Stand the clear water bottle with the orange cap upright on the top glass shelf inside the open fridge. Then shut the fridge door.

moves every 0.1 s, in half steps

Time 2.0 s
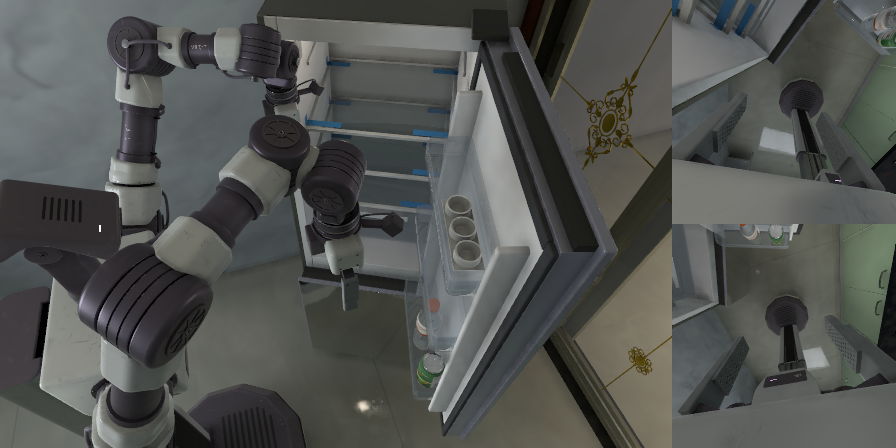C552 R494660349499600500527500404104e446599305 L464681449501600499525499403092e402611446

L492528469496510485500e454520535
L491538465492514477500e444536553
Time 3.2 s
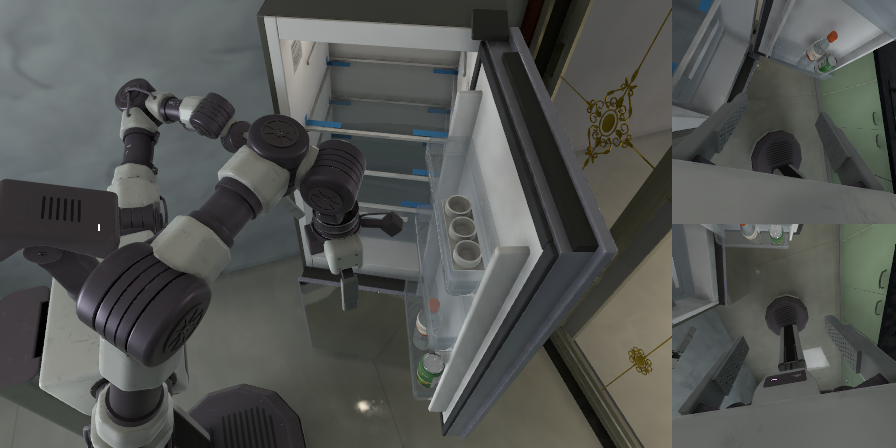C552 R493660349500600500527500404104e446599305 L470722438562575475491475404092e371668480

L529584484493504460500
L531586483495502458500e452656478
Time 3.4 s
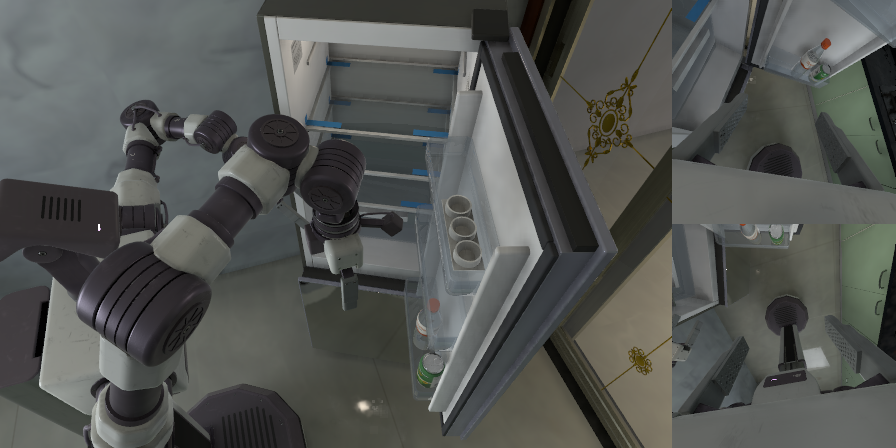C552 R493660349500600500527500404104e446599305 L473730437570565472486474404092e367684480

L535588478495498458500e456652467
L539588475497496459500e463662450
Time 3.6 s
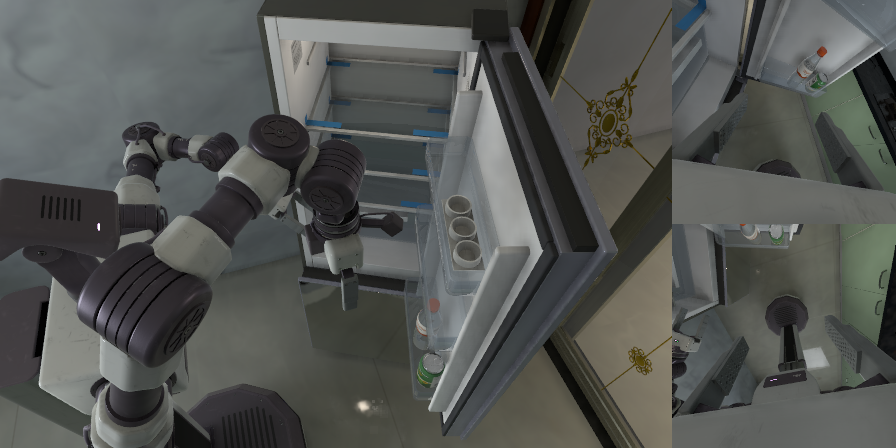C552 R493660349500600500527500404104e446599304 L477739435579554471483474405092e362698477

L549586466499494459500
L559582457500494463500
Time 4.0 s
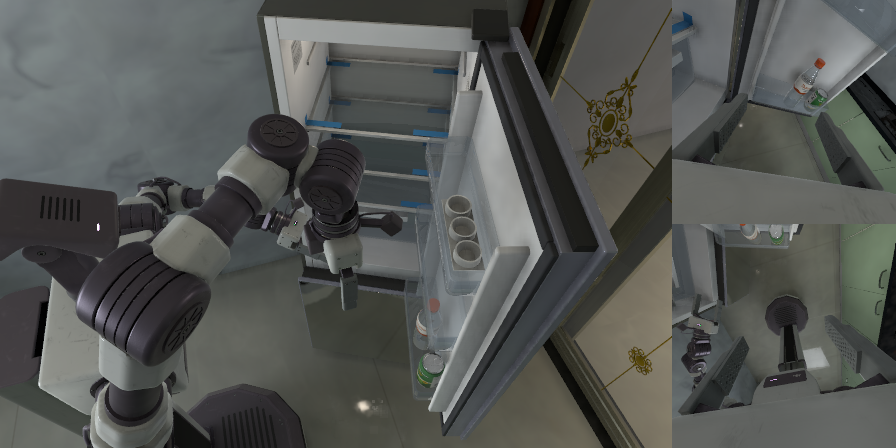C552 R493660349500600500527500404104e446599305 L489754426591533474480479404092e362733460

L574568436505492474500
L575564432506490476500
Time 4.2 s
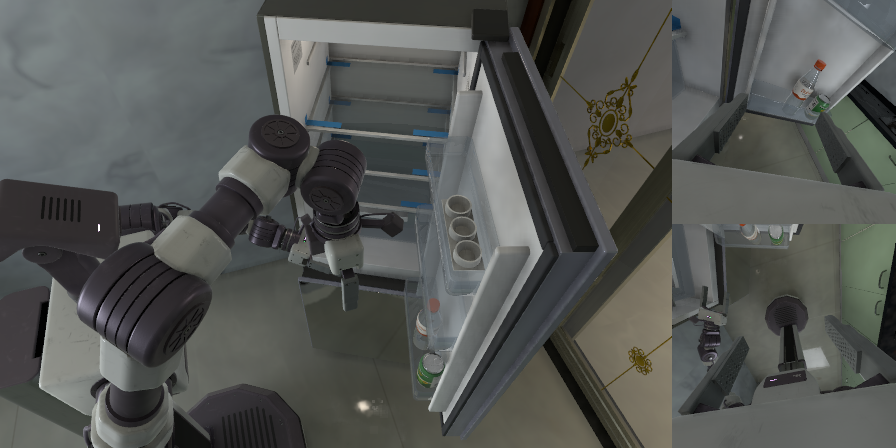C552 R493660349500600500527500404104e446599305 L496761420594525477481482403092e365747448

L574560428506490478500
L571558427509490479500
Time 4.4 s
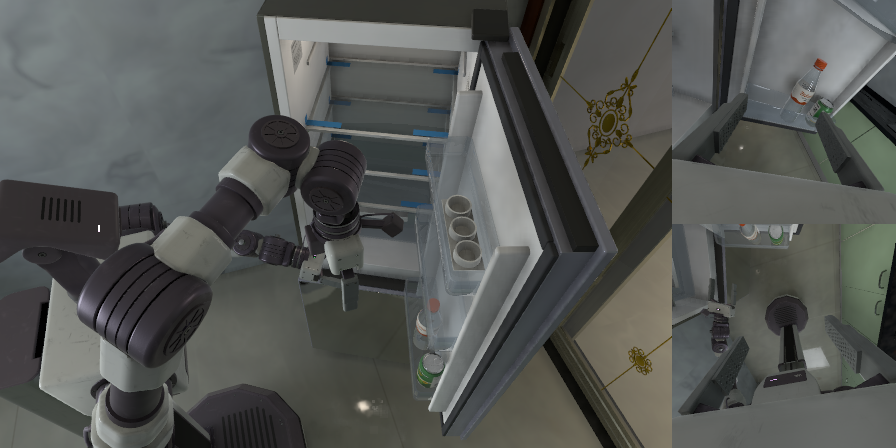C552 R493660349500600500527500404104e446599305 L504766413596518481483485403092e370757436

L572552422509488481500
L571552418512486482500
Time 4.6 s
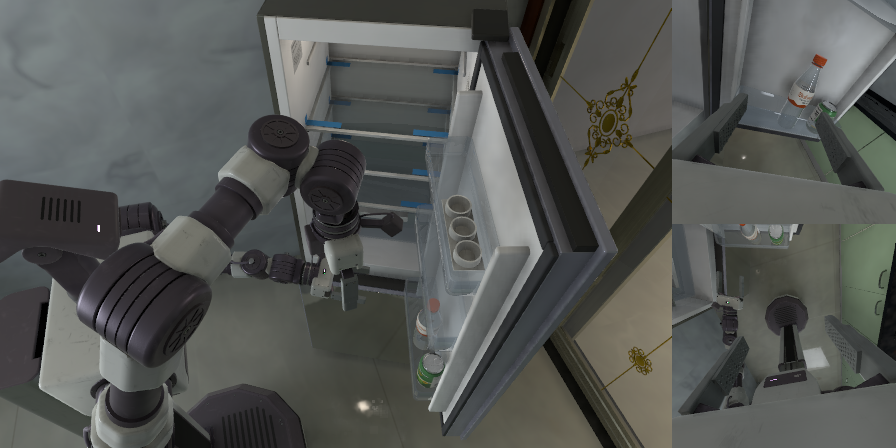C552 R493660349500600500527500404104e446599305 L511771406598512485487489402092e376764424

L568546415512486482500
L562544417512486484500
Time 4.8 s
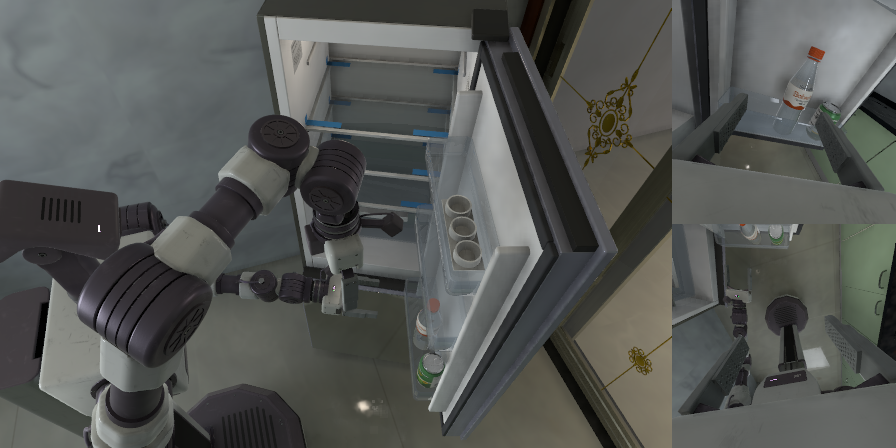C552 R493660349500600500527500404104e446599305 L518776398599507490491493401092e382768412

L554536423511486487500
L542528435509488489500
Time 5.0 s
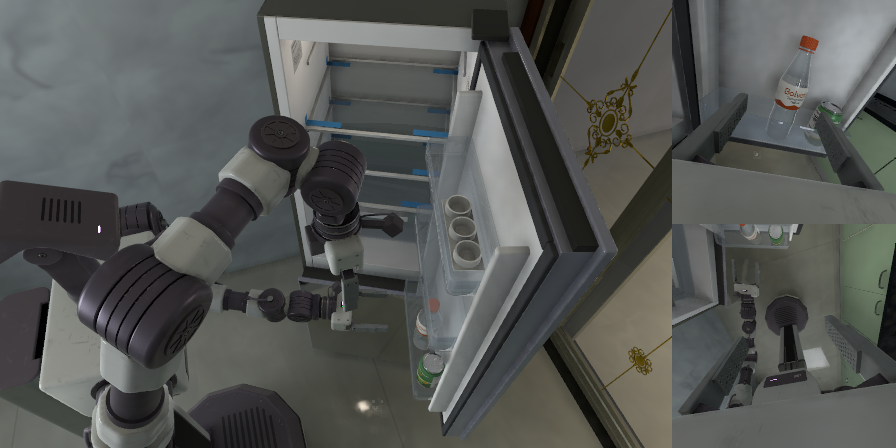C552 R493660349500600500527500404104e446599305 L523779391600503495495497400092e387769402

L529518453509490494500
L517510471505494496500
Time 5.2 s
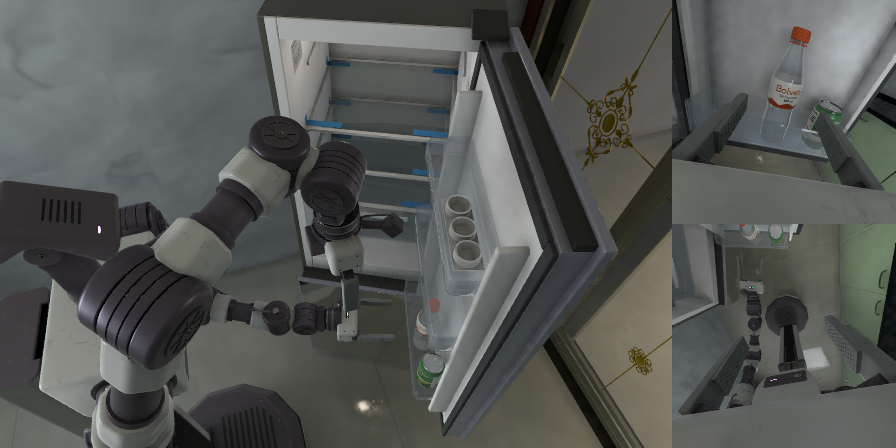C552 R493660349500600500527500404104e446599305 L526780386600501498498499400092e391770396

L506504486
hold
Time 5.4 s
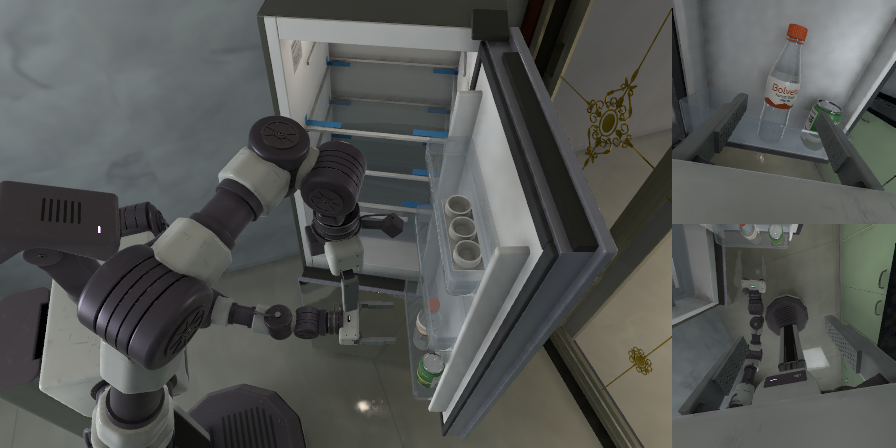C552 R493660349500600500527500404104e446599305 L527781385600500498498500400092e393770394

hold
L498500499
L498500499
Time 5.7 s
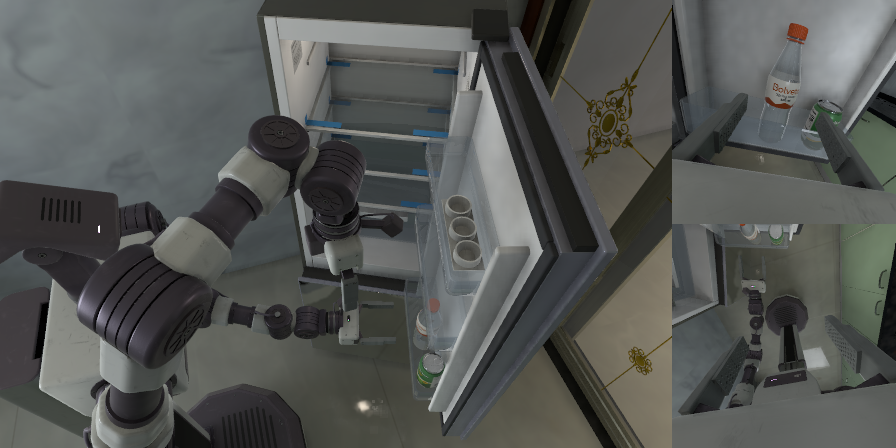C552 R493660349500600500527500404104e446599305 L526781385600500498498500400092e393770394

hold
hold
L496500501
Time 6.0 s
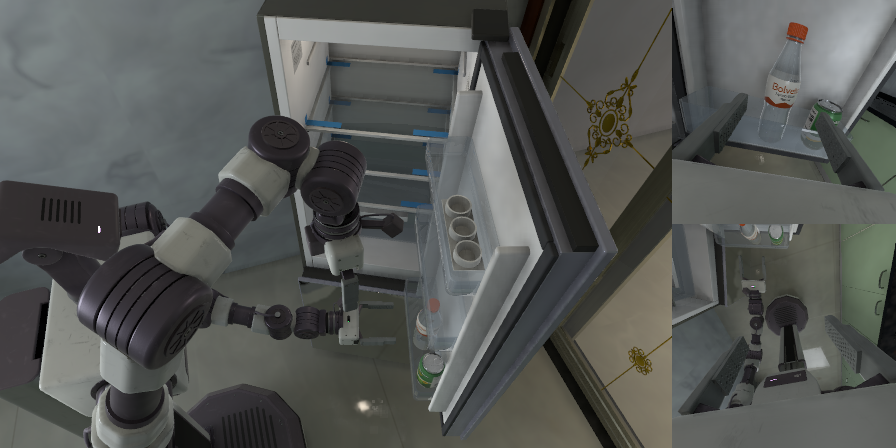C552 R493660349500600500527500404104e446599305 L526781385600500498498500400092e393770394

hold
L496498499
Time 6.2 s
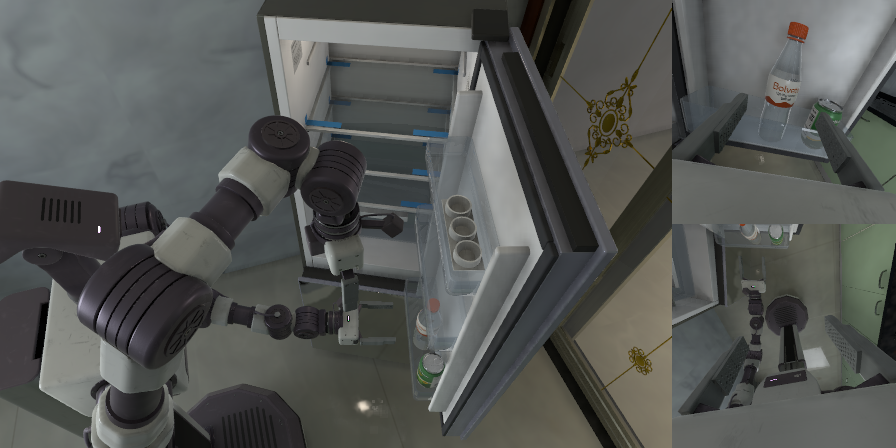C552 R493660349500600500527500404104e446599305 L526781385600500498498500400092e392770394

hold
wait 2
L515498500
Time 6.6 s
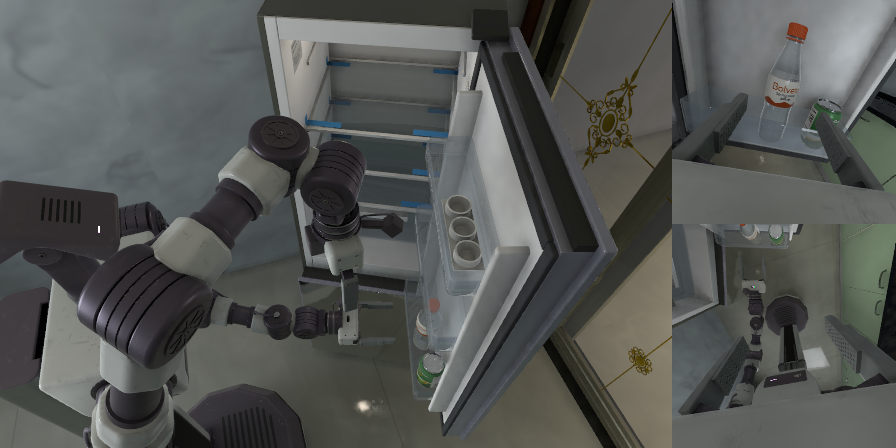C552 R493660349500600500527500404104e446599305 L526781385600500498498500400092e392770394

L533496499
L558492499501500498500
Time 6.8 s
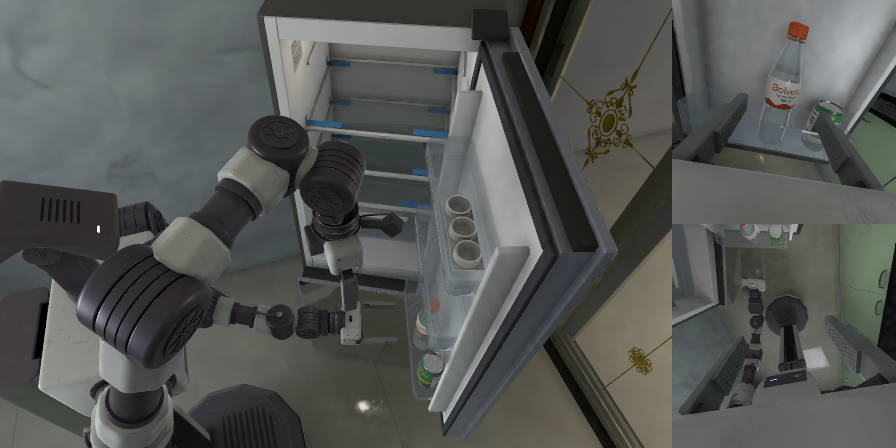C552 R493660349500600500527500404104e446599305 L529781385600500498498500400092e395769394

L574492498
L584494498
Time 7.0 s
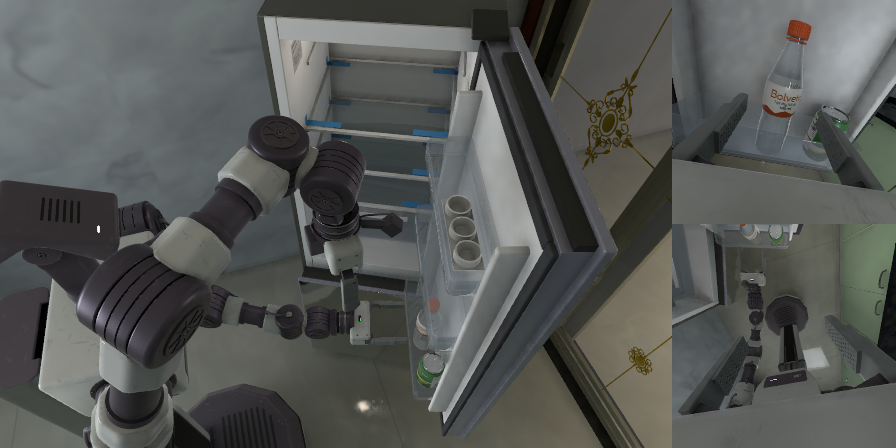C552 R493660349500600500527500404104e446599305 L536780385600499498498500400092e402768393

L584496498
L574496496
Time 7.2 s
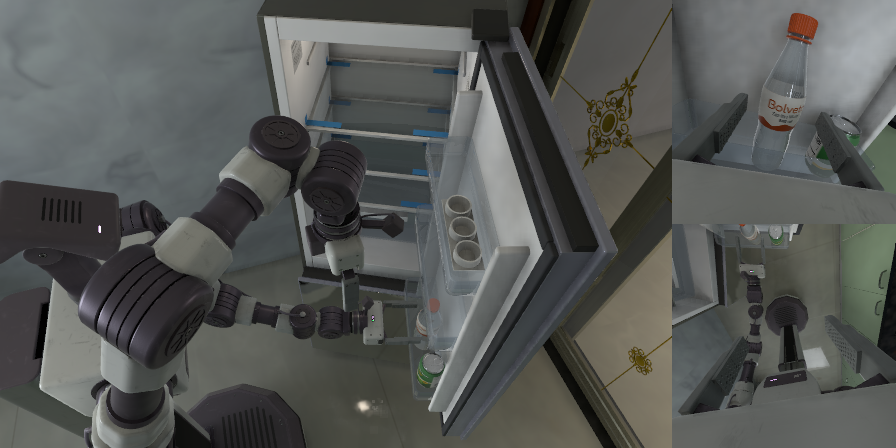C552 R494660349500600500527500404104e446599305 L545780385600499498498500400092e411766392

L562496498
L545498498
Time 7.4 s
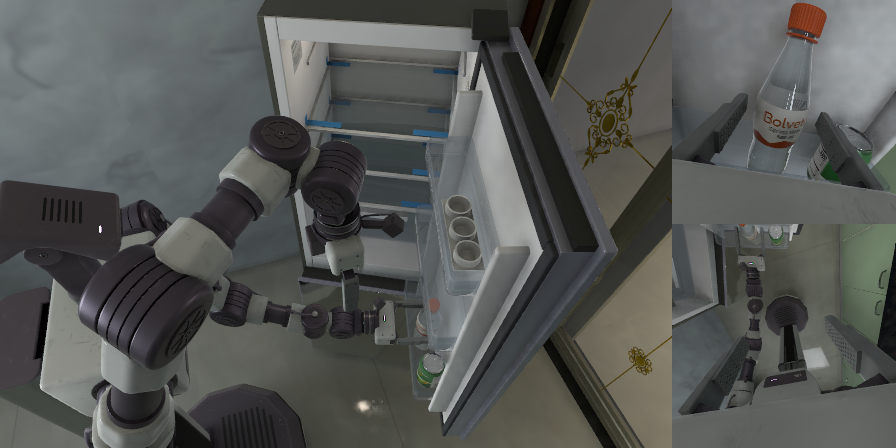C552 R493660349500600500527500404104e446599305 L552780384600499498498500400092e418763392

L533498499
L518498499
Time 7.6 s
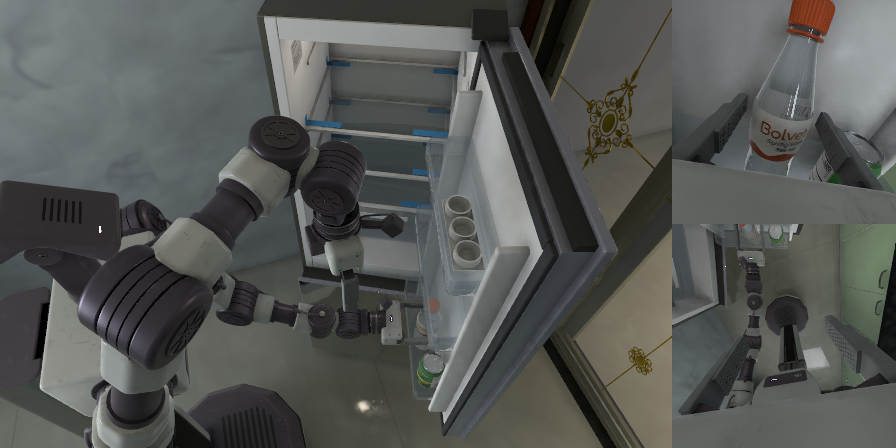C552 R493660349500600500527500404104e446599305 L555780385600499498498500400092e423762391

hold
hold
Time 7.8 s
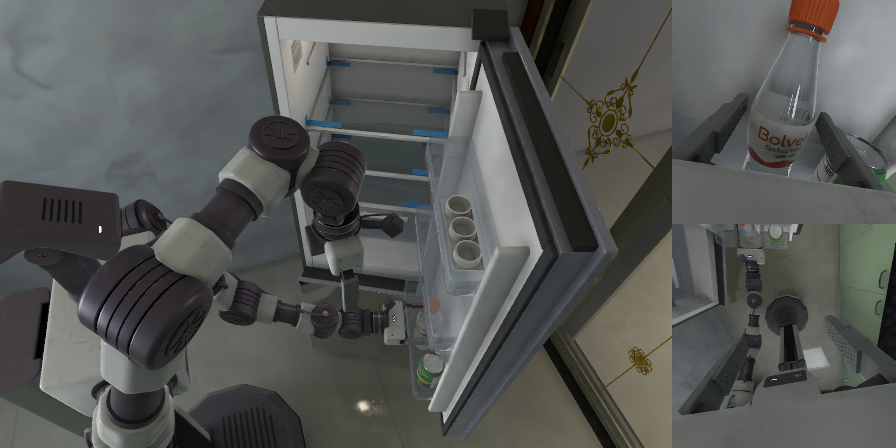C552 R493660349500600500527500404104e446599305 L557780384600499498498500400092e424761391

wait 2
L498498501
hold
L498496501
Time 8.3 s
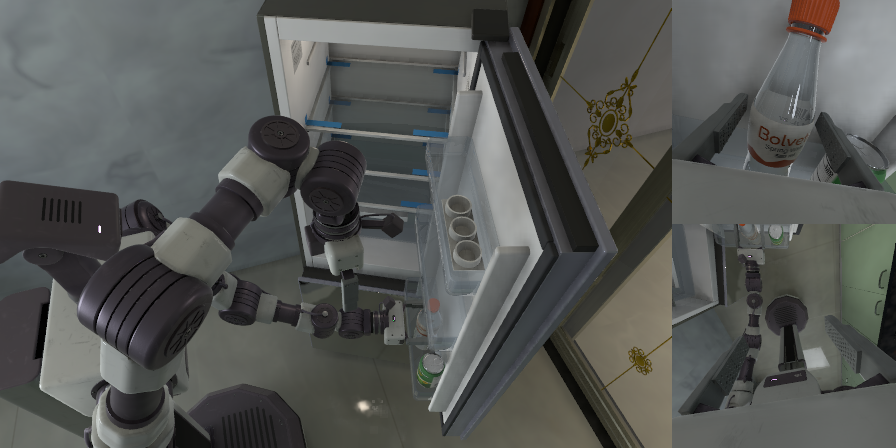C552 R493660349500600500527500404104e446599305 L556780384600499498498500400092e424761391

L498496501
hold
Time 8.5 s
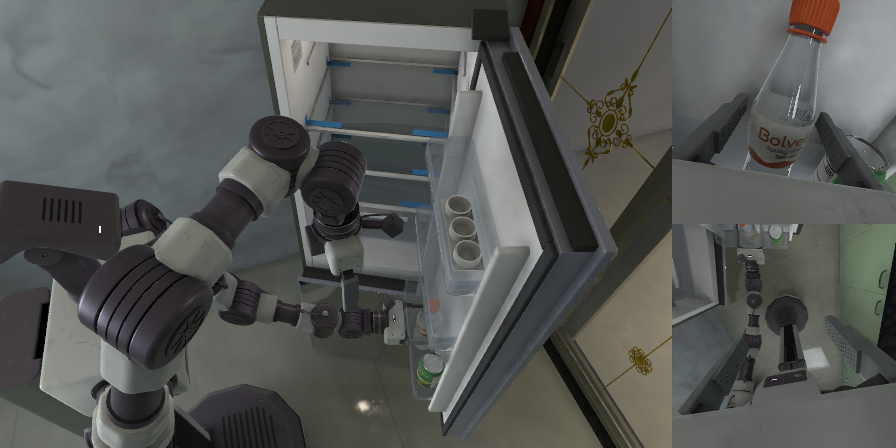C552 R493660349500600500527500404104e446599305 L557780385600499498498500400092e424761391

hold
L498498501500500500460
L498498501500500500460
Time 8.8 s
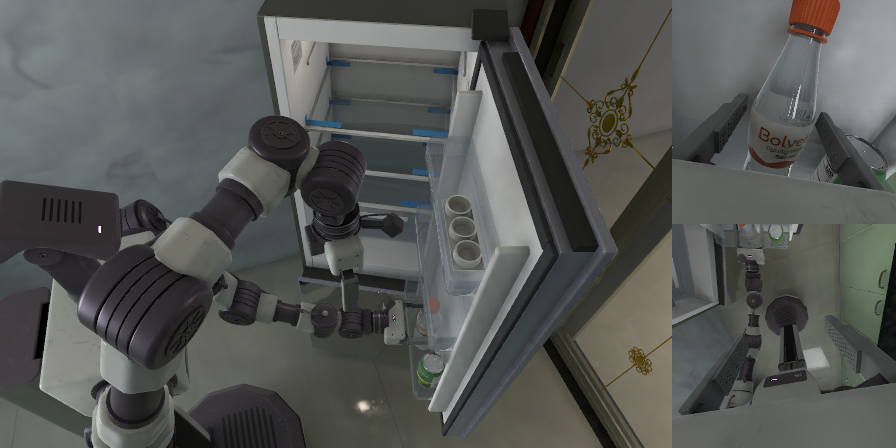C552 R493660349500600500527500404104e446599305 L557780385600499498498500400091e424761391

L498498499500500500460
L498498499500500500460
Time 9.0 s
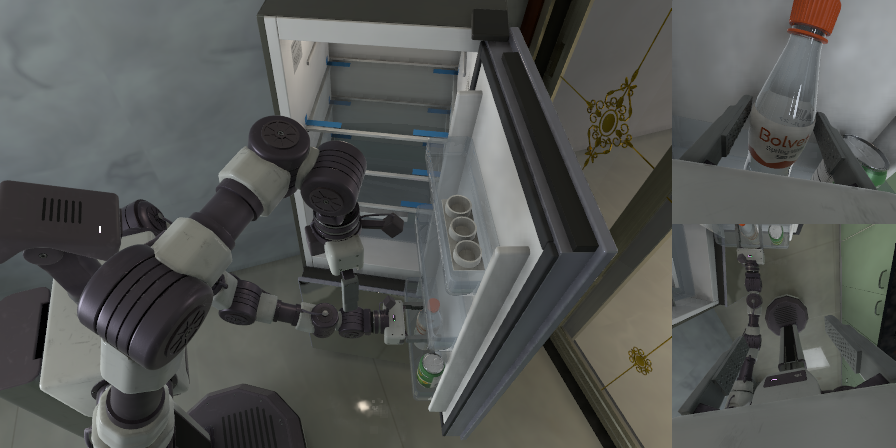C552 R493660349500600500527500404104e446599305 L557780385600500498498500400076e424761391

L498498499500500500460
L498498499500500500460
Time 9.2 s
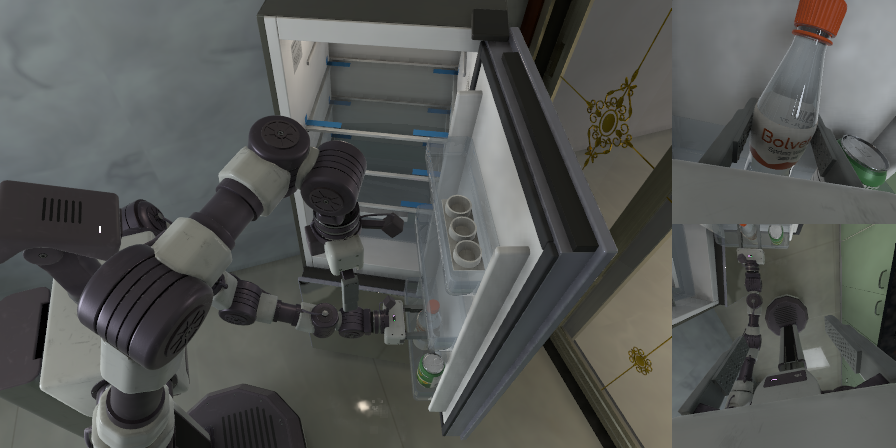C552 R493660349500600500527500404104e446599305 L557780385600499498498500400062e424761391

L498498499500500500490
L498498499500500500490
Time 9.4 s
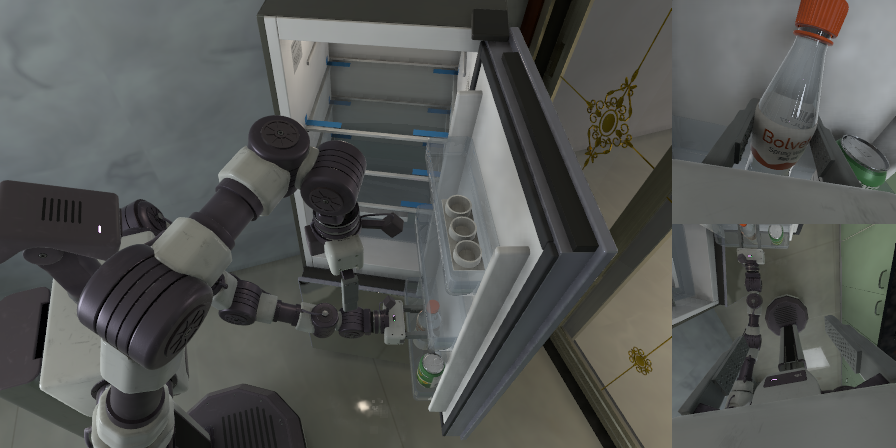C552 R493660349500600500527500404104e446599305 L557780385600499499499500400059e424761391

L498498499500500500490
L498498499500500500490
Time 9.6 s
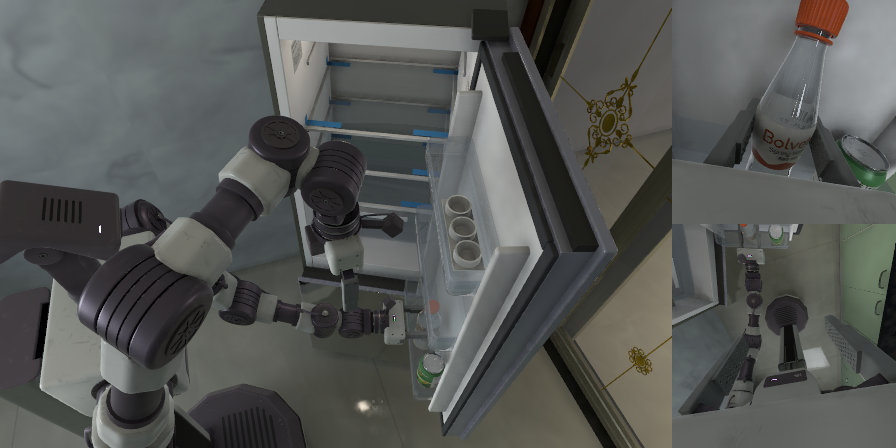C552 R493660349500600500527500404104e446599305 L557780385600500499499500400058e424761391

L498490499500500500490
L498478499
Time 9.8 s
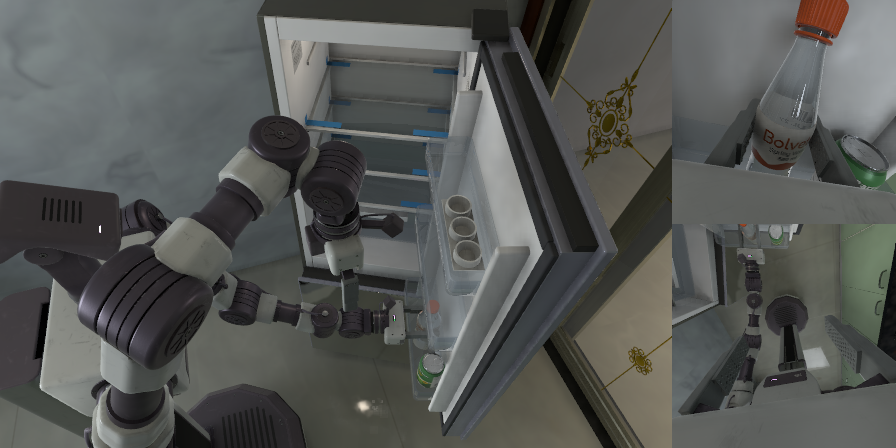C552 R493660349499600500527500404104e446599305 L557780385600500499499500400058e424761391

L498454501
L498428501
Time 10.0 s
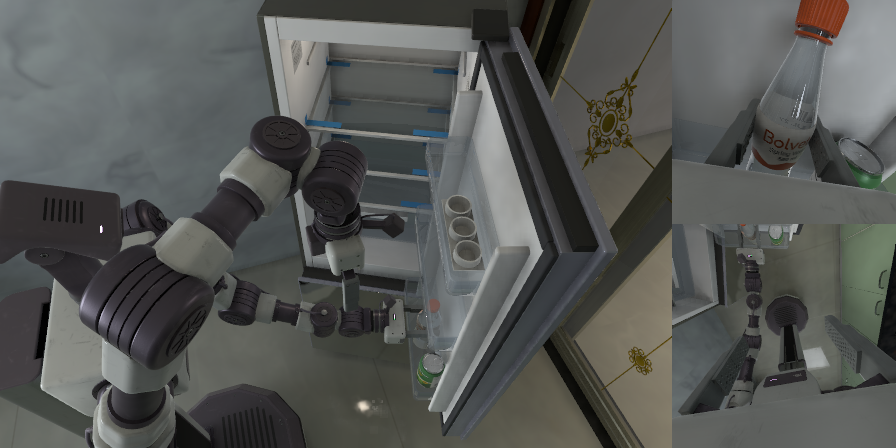C552 R494660349499600500527500404104e446599305 L557777385600501499499500400057e423762392

L496412499
L494408500
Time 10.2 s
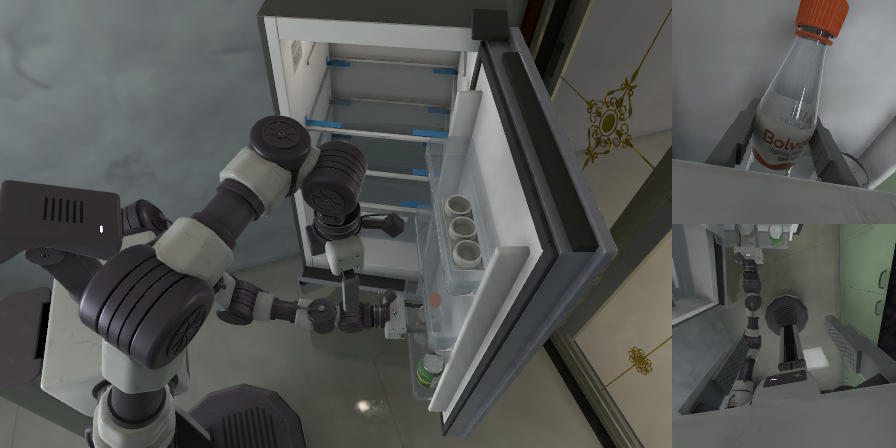C552 R493660349499600500527500404104e445599305 L556769384600501498498500400057e421762392

L477420500
L444442501
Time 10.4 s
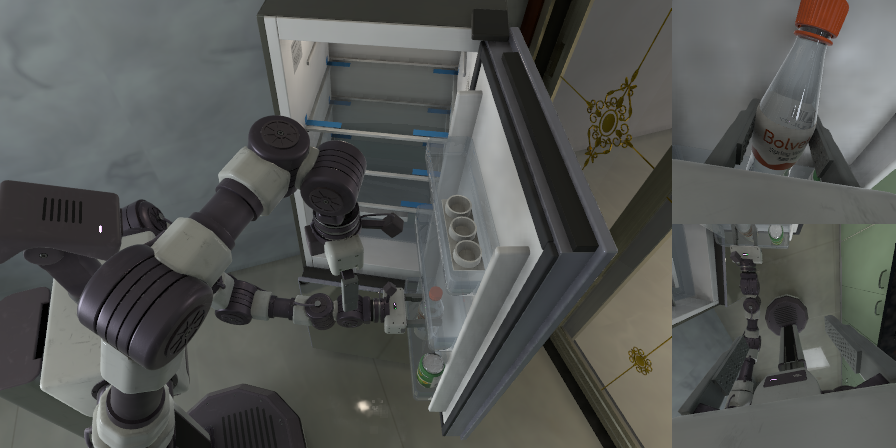C552 R493660349499600500527500404104e446599305 L555761385600500498498500400057e420763393

L413466501
L399482503
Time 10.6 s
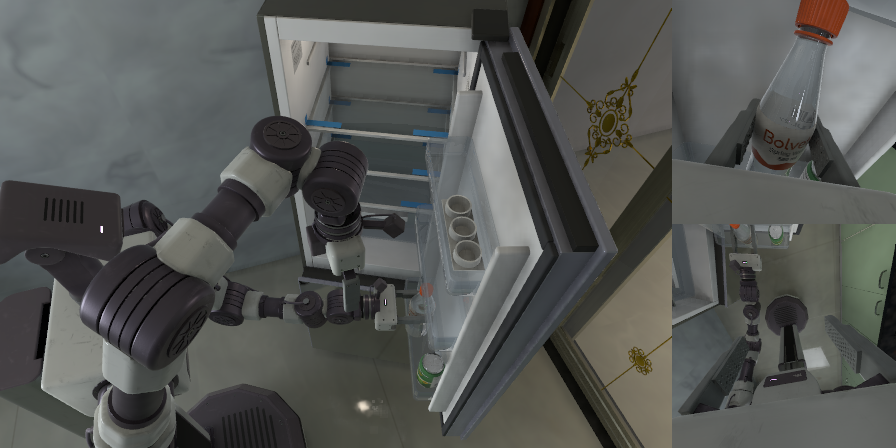C552 R494660349499600500527500404104e446599305 L547758385600501499499500400057e413766393

L401488502
L413492501
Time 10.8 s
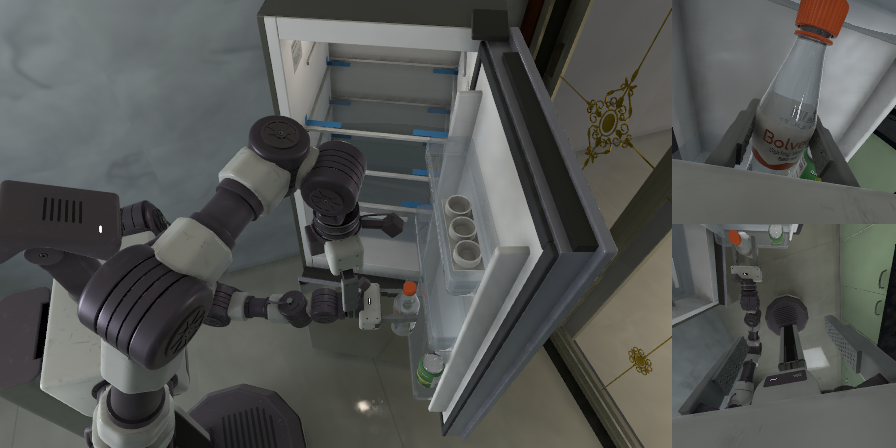C552 R493660349499600500527500404104e446599305 L537757385600501498498500400057e403768394

L432494500
L452496499
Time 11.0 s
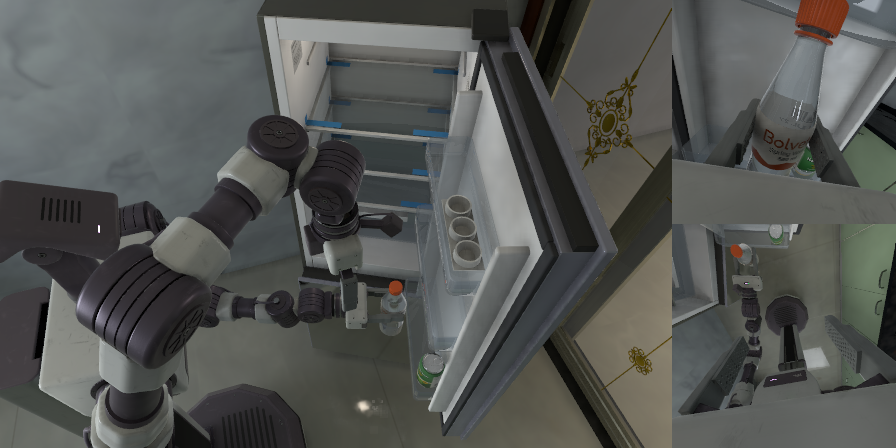C552 R493660349500600500527500404104e446599305 L530756385600500498498500400057e397769394

L468496498
hold
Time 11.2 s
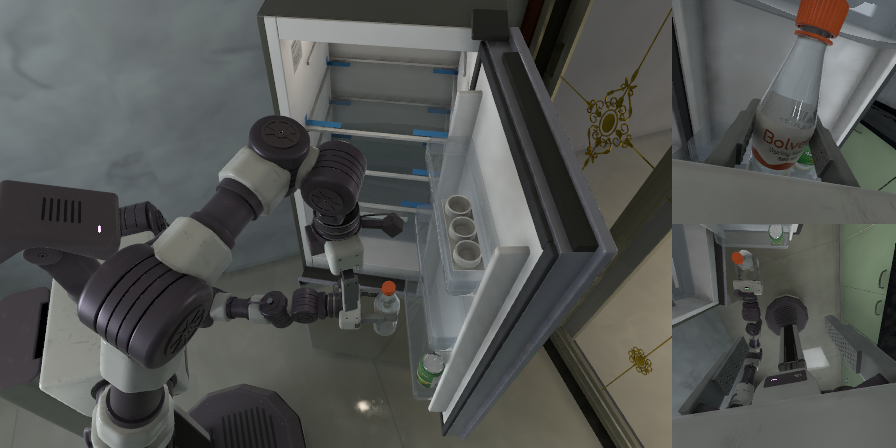C552 R493660349499600500527500404104e446599305 L527756385600500498498500400057e393770394

hold
hold
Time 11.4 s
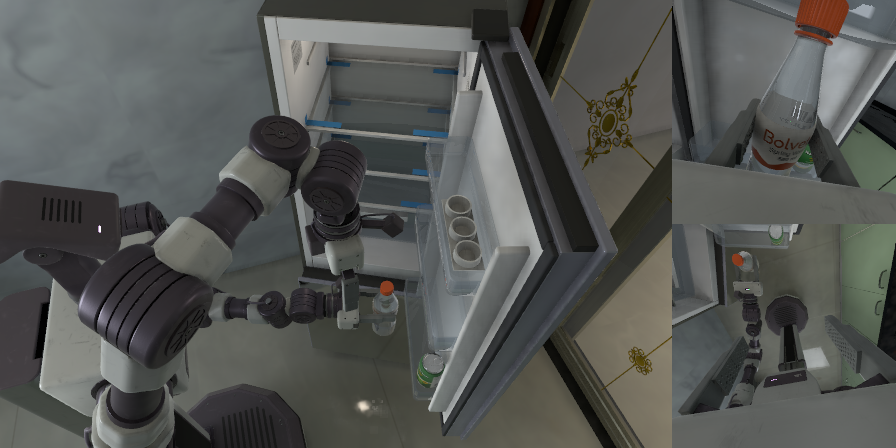C552 R493660349499600500527500404104e446599305 L527756385600500498498500400057e393770394

hold
hold
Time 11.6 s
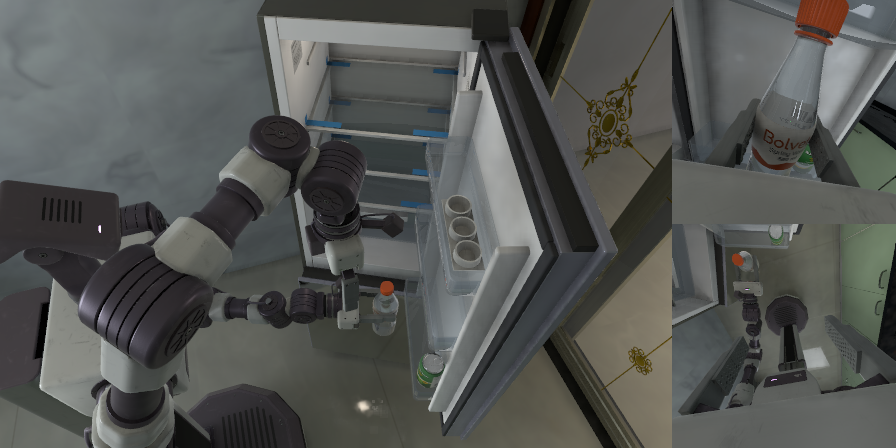C552 R493660349499600500527500404104e446599305 L527756385600500498498500400057e393770394

hold
hold
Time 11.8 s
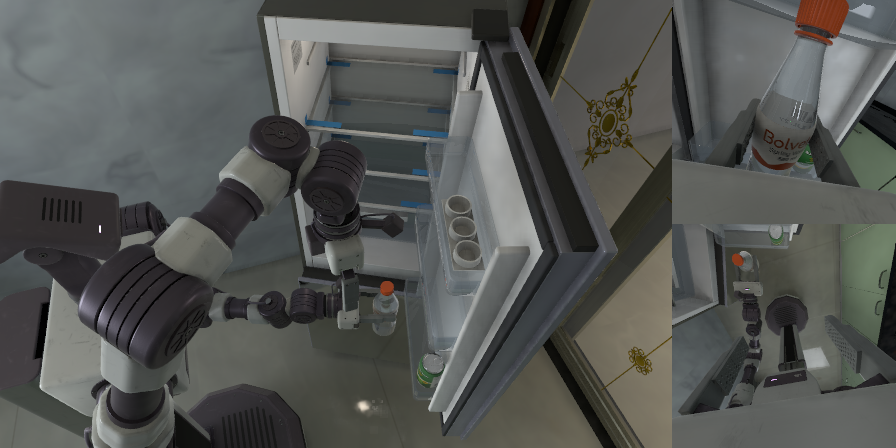C552 R493660349499600500527500404104e446599305 L527756385600500498498500400057e393770394

hold
L497488511500496500500
